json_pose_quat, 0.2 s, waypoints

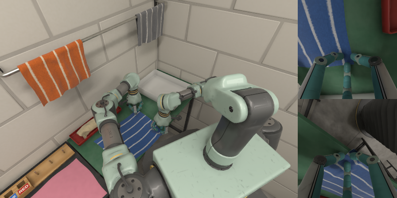R 389 -45 835, 5 9 -99, -59 81 5, 17, tips 0 -16 145, 13 8 145, -16 9 146. L 583 31 835, -10 3 -99, 74 67 -6, 19, tips 0 17 146, 16 -9 146, -15 -9 146. Base. Camera -64 210 1625, 64 -27 -72, -42 -91 -3
{"right": {"position": [0.389, -0.045, 0.835], "rotation": [0.038, -0.307, 0.950, 0.037], "gripper": 0.017, "thumb": [0.000, -0.016, 0.145], "index": [0.013, 0.008, 0.145], "middle": [-0.016, 0.009, 0.146]}, "left": {"position": [0.583, 0.031, 0.835], "rotation": [0.052, -0.408, -0.911, 0.008], "gripper": 0.019, "thumb": [0.000, 0.017, 0.146], "index": [0.016, -0.009, 0.146], "middle": [-0.015, -0.009, 0.146]}, "base": [0.000, 0.000, 0.000]}

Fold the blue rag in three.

{"right": {"position": [0.389, -0.046, 0.832], "rotation": [0.036, -0.307, 0.950, 0.037], "gripper": 0.027, "thumb": [0.000, -0.022, 0.147], "index": [0.020, 0.012, 0.147], "middle": [-0.017, 0.010, 0.146]}, "left": {"position": [0.583, 0.032, 0.831], "rotation": [0.054, -0.408, -0.912, 0.007], "gripper": 0.029, "thumb": [0.000, 0.025, 0.149], "index": [0.015, -0.009, 0.146], "middle": [-0.022, -0.012, 0.149]}}
